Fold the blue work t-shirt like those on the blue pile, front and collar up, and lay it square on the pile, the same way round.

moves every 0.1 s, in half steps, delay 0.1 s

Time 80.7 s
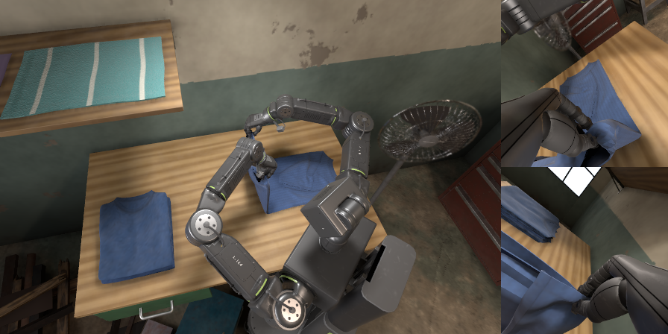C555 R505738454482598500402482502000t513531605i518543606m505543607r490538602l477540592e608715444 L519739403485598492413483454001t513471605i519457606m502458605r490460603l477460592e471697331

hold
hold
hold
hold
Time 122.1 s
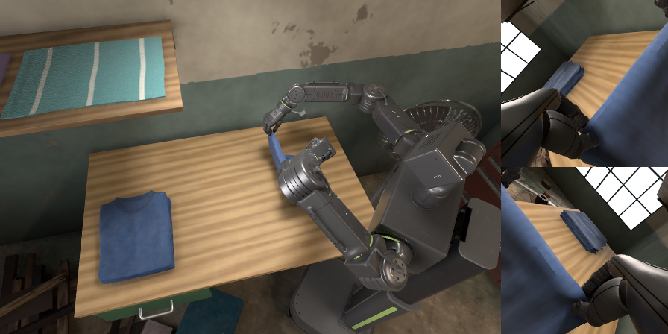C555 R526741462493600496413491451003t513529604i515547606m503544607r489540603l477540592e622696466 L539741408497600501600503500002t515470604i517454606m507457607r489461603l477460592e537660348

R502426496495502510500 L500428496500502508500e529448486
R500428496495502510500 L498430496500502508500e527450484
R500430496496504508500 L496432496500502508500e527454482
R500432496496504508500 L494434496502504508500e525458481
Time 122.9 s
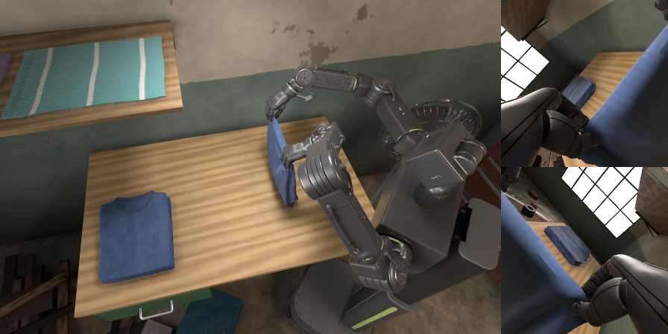C555 R526719462484598491413481454003t513530604i515547606m503544607r489540603l477540592e625689467 L537719408488599501599512496002t516470604i517454606m507457607r489461603l477460592e545645341

R498452496498502506500 L490452493502502508500e517476485
R498456496498502506500 L492456494e515480485
R498460496498502506500 L492462494500502506500e511484487
R498464496498502506500 L494464494e511484489
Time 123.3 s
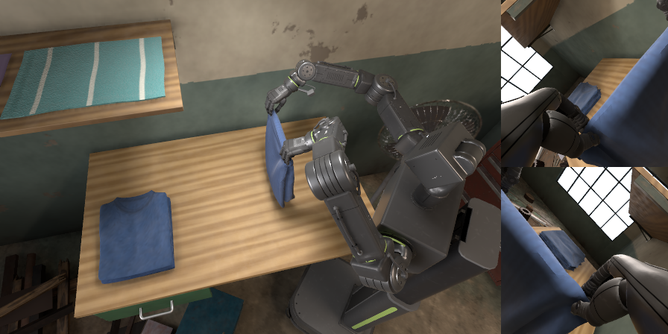C555 R525712461480598490413478455003t513530604i515547606m503544607r489540603l477540592e625687467 L536712407485599501599515495002t516470604i517454606m507457607r489461603l477460592e548641338

R498470496498502504500 L494470494500502504500e512484493
R500474496 L494474496e516484493
R500482496498502502500
L498490496502500502500
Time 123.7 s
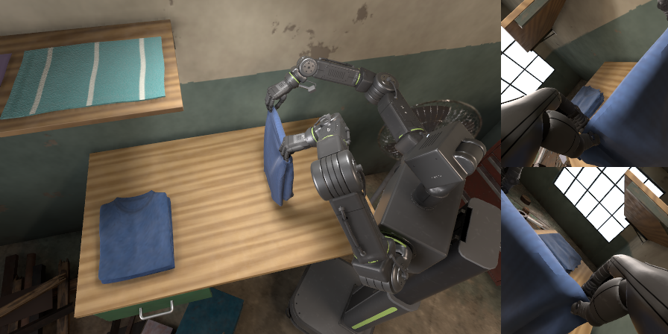C555 R525708461479597489413476456003t513530604i515547606m503544607r489540603l477540592e625686466 L535708407483599501598517494002t516470604i517454606m507457607r489461603l477460592e550638337

hold
hold
hold
hold
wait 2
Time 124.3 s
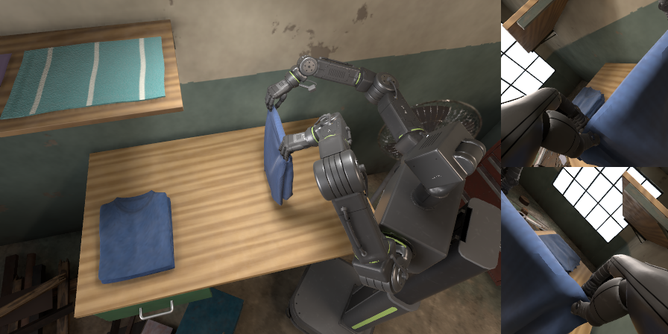C555 R525708461478597489413475457003t513530604i515547606m503544607r489540603l477540592e625686466 L534708407483598502598518495002t517470604i517454606m507457607r489461603l477460592e551638336

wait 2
R498496496 L494498494500500502500
R494494492500502502500 L485496489e506494496
R491494489500502504500 L475496486500502504500e508490492
R489494487500504506500 L471494484502502504500e511488489
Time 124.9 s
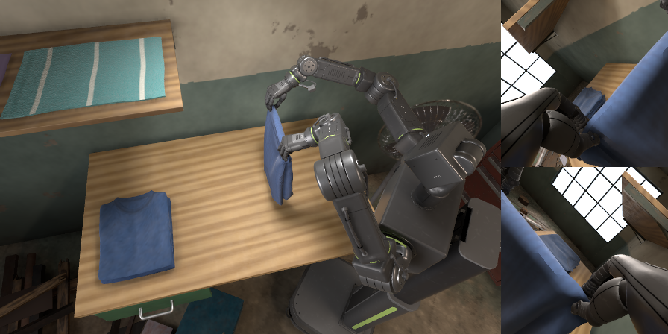C555 R524707461478597489413475457003t513530604i515547606m503544607r489540603l477540592e625686466 L533708407482598502598518494002t517470604i517454606m507457607r489461603l477460592e551637336

R487494487 L465492482502502506500
R485492485500504506500 L461492482502502506500
R481492485498504506500 L457492479502502508500
R481492483498504508500 L453492477502502508500
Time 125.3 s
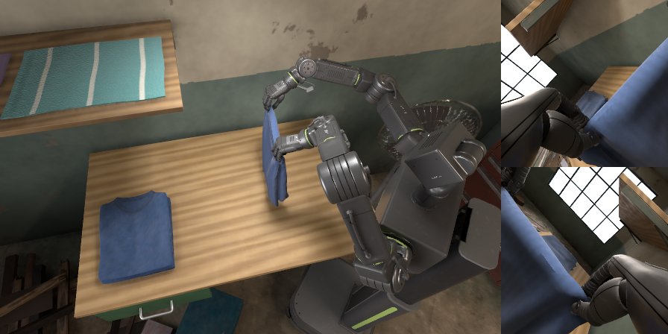C555 R521706459474596489413472459003t513530604i515547606m503544607r489540603l477540592e624686466 L526707404478598503597522493002t517470604i517454606m507457607r489461603l477460592e551635333

R479492481498504508500 L449492477502502508500
R479492479500506508500 L445492477502502508500
R475492474500506508500 L441492474501502510500
R474490472498506508500 L437492474501502510500
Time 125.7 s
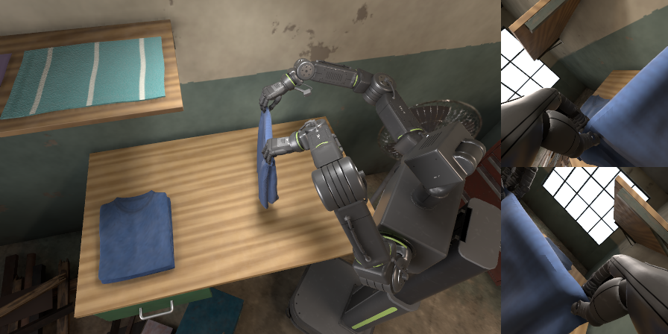C555 R517705456470595488413468462003t513530604i515547606m503544607r489540603l477540592e622686466 L517705401474596503596526492002t517470604i517454606m507457607r489461603l477460592e548636329

R472490470497506510500 L434492472501502510500
R472490470497506510500 L432490472501504510500
R470492468497506510500m502487493 L428490470501504512500e464514468
R468490464497506510500 L426490469503504512500e460518466
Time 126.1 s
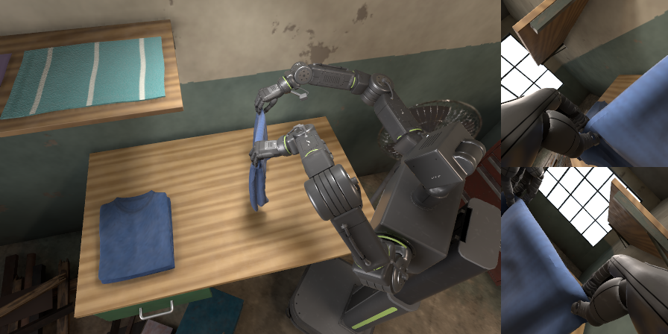C555 R512704452465593488414463465003t513530604i515547606m502543607r489540603l477540592e620686465 L505704397469595505594532490002t517469604i517454606m507457607r489461603l477460592e544637324

R466490462497508510500t504531484i502481491 L422492469503502512500
R464490460497508512500i502480491r500498499 L420492467503502512500
R462490458497508512500 L418492467503504514500
R463492456497508512500i501480491 L418492467501504514500e456532461
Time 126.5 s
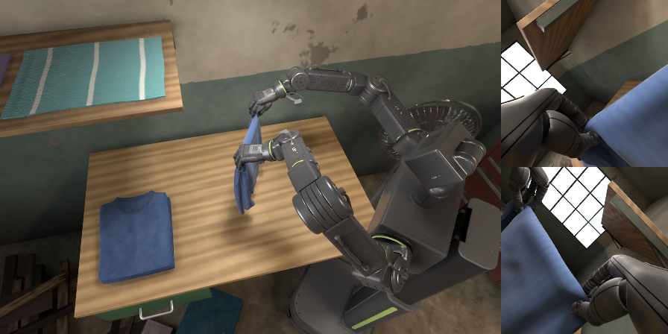C555 R506703446459591488415458469002t513530604i516548606m501543607r489540603l477540592e616685463 L492703393463593507592538489002t517469604i517454606m507457607r489461603l477460592e538639318

R463492454497508512500 L414492467501504514500e451540457
R461492450497506512500m504487494e469486484 L412492467503504514500e443552452
R457492447497506512500e465482480 L410492464503504514500e441560450
R457492445497508512500t503531484 L410492464503504514500e441566450
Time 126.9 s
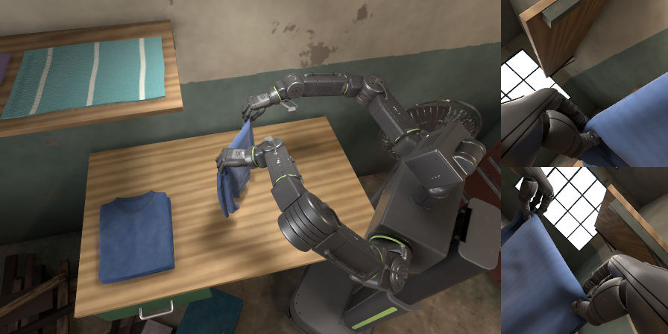C555 R499702438453588489417452473002t514530604i517548606m501542607r489540603l477540592e611683461 L477702388456589508589545487002t517469604i517454606m507457607r489461603l477460592e530646310

R457492445497508512500 L410492464503504514500e449566455
R457492445497508512500 L410492464503504514500e456564459
R455492443497508514500 L412494467503504514500e460566462
R455494441495508514500 L412494467503504514500e462568466
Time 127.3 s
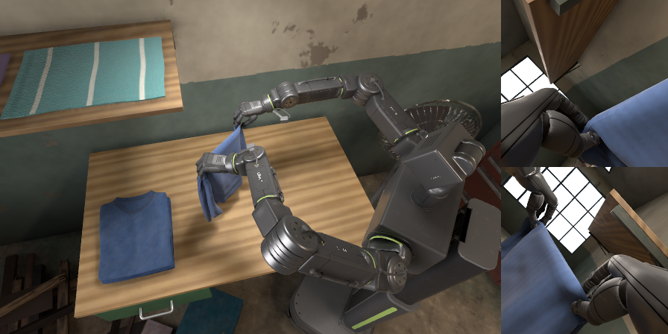C555 R491701431448585489418447477002t514531604i517548606m501542607r489540603l477540592e607679458 L464701384451587510585550485001t517469604i517454606m507457607r489461603l477460592e524654304

R454494439495508512500t503531484 L412494467503504514500e468564470
R454494439497508512500 L412494467503504514500e471562476
R454494437497508512500 L414494467503504516500
R454496439497508512500 L416496467503502514500
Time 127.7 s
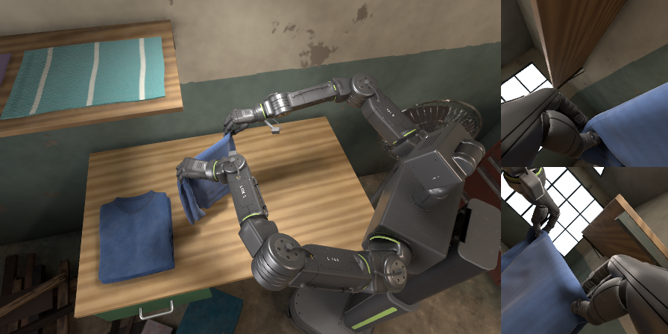C555 R482700420442581490421441482002t514531604i517548607m501542607r489540603l477540592e598677451 L447700378444582513581557484001t517469604i517454606m507456607r489461603l477460592e517666298

R456496439497508512500 L418496469503502514500
R455496441497508512500 L422496469503502514500
R455496443497508512500 L424494471503504514500
R455496443495508512500 L428494472503504512500
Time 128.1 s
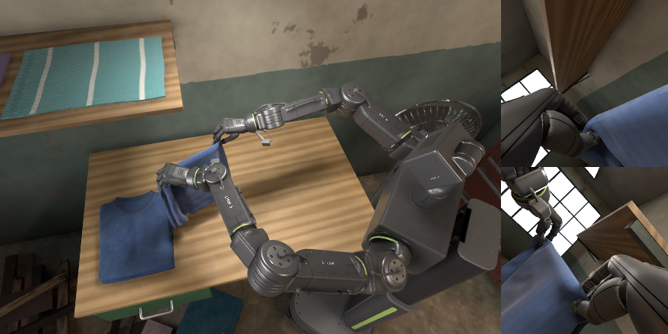C555 R475700411437577491424437485002t514531604i517549607m501542607r489540603l477540592e591682447 L435700374440578515577562483001t517469604i517454606m507456607r489461603l477460592e516670297

R457498443497506512500i499478490 L430496472501504512500
R459498445497506510500 L433496474501502512500e493520520
R461498450497506510500 L437496476501502512500
R463498452497506510500 L441494476503502510500
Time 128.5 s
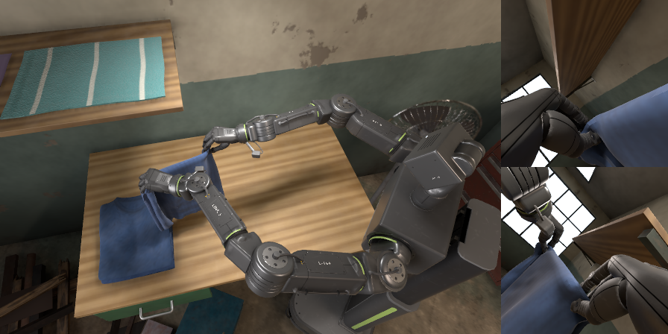C555 R465699400432573492428432489001t515532604i517549607m501542607r489540603l477540592e581689437 L421699369435574517572567482002t517469604i517454606m507456607r489461603l477460592e514674298

R465500454498506508500 L445496477503502510500
R467498456498506508500 L447496479501502510500
R468498458498506508500 L453498481502502508500
R472498462498506508500 L457496483502502508500
